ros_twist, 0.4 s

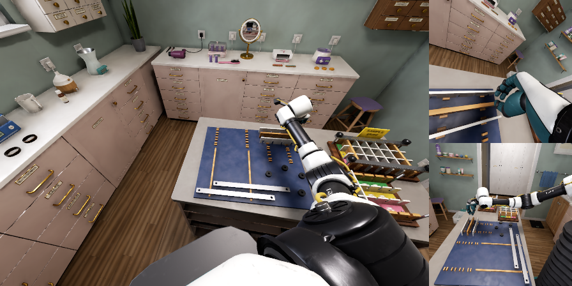R 442 -678 114, 0 -5 -100, 41 -91 5, 6, tips 15 38 123, 24 59 125, 6 59 125, -10 40 64, -21 40 57. Base. Head -26 48. Camera 63 -41 674, 60 -29 -75, -44 -90 0

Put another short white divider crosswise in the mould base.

twist: {linear: {x: 0.091, y: 0.037, z: -0.025}, angular: {x: 0.00, y: -0.03, z: 0.85}}
gripper: {position: 0.015}
thumb: {thumb_x: 0.000, thumb_y: 0.000, thumb_z: 0.000}
index: {index_x: 0.000, index_y: 0.000, index_z: 0.000}
middle: {middle_x: 0.000, middle_y: 0.000, middle_z: 0.000}
ring: {ring_x: 0.000, ring_y: -0.002, ring_z: 0.002}
little: {little_x: -0.001, little_y: 0.000, little_z: 0.003}
cmd_vel: {linear: {x: 0.000, y: 0.000}, angular: {z: 0.000}}
head: {pan: 0.00, tilt: 0.00}
